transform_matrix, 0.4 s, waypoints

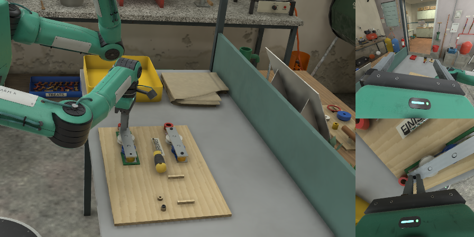R 528 171 891, 0 1 -100, -2 -100 -1, 9. L 521 144 1378, 68 -73 -7, -73 -65 -22, 110. Camera 788 -1147 1665, -5 88 -48, 99 12 11
right matrix: 1.000 -0.022 -0.001 0.528 -0.022 -1.000 0.006 0.171 -0.001 -0.006 -1.000 0.891; gripper: 0.009
left matrix: -0.116 -0.727 0.677 0.521 -0.201 -0.650 -0.732 0.144 0.973 -0.221 -0.071 1.378; gripper: 0.110

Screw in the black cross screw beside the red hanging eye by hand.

right matrix: 0.619 -0.785 -0.002 0.528 -0.785 -0.619 0.005 0.171 -0.005 -0.001 -1.000 0.890; gripper: 0.000
left matrix: -0.117 -0.727 0.677 0.521 -0.202 -0.650 -0.732 0.144 0.972 -0.223 -0.071 1.378
